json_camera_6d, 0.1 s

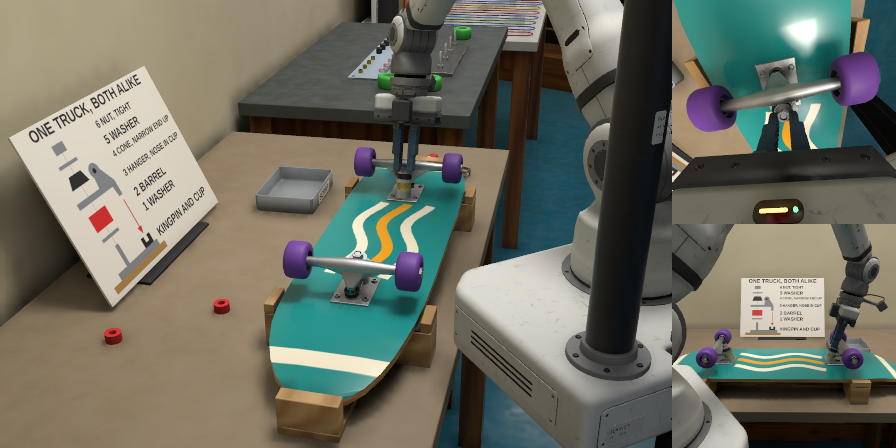R 122 -107 1467, -5 98 20, 93 12 -36, 13. Base. Camera 1489, -3 -90 -43
{"arm": {"position": [0.122, -0.107, 1.467], "rotation": [0.376, -0.163, 0.912, 0.925, 0.118, -0.360], "gripper": 0.013}, "base": [0.000, 0.000, 0.000]}

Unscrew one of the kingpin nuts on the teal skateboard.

{"arm": {"position": [0.124, -0.106, 1.467], "rotation": [-0.135, -0.196, 0.971, 0.990, 0.019, 0.141], "gripper": 0.009}, "base": [0.000, 0.000, 0.000]}
